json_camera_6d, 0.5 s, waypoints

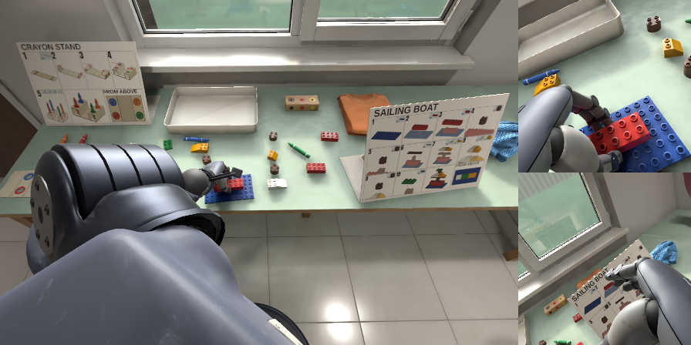R 369 -28 289, -53 -23 81, 77 -54 34, 96, tips 15 -12 123, 21 106 124, 4 106 125, -13 107 122, -28 104 102. L -102 39 798, 26 52 81, 12 82 -56, 26, tips 16 -27 124, 24 -68 125, 7 -68 125, -10 -43 56, -22 -42 51. Base. Head 49 54. Camera 1454, 0 -58 -81
{"right": {"position": [0.369, -0.028, 0.289], "rotation": [-0.361, -0.807, -0.467, 0.766, -0.542, 0.345], "gripper": 0.096, "thumb": [0.015, -0.012, 0.123], "index": [0.021, 0.106, 0.124], "middle": [0.004, 0.106, 0.125], "ring": [-0.013, 0.107, 0.122], "little": [-0.028, 0.104, 0.102]}, "left": {"position": [-0.102, 0.039, 0.798], "rotation": [0.957, -0.245, -0.155, 0.119, 0.819, -0.561], "gripper": 0.026, "thumb": [0.016, -0.027, 0.124], "index": [0.024, -0.068, 0.125], "middle": [0.007, -0.068, 0.125], "ring": [-0.010, -0.043, 0.056], "little": [-0.022, -0.042, 0.051]}, "base": [0.000, 0.000, 0.000], "head": [0.849, 0.951]}

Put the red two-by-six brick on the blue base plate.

{"right": {"position": [0.368, -0.028, 0.289], "rotation": [-0.361, -0.807, -0.467, 0.766, -0.542, 0.345], "gripper": 0.096, "thumb": [0.015, -0.012, 0.123], "index": [0.021, 0.106, 0.124], "middle": [0.004, 0.106, 0.125], "ring": [-0.013, 0.107, 0.122], "little": [-0.028, 0.104, 0.102]}, "left": {"position": [-0.103, 0.040, 0.802], "rotation": [0.958, -0.240, -0.158, 0.110, 0.815, -0.569], "gripper": 0.011, "thumb": [0.019, -0.055, 0.114], "index": [0.022, -0.053, 0.120], "middle": [0.006, -0.055, 0.120], "ring": [-0.010, -0.043, 0.056], "little": [-0.021, -0.041, 0.051]}, "base": [0.000, 0.000, 0.000], "head": [0.849, 0.951]}
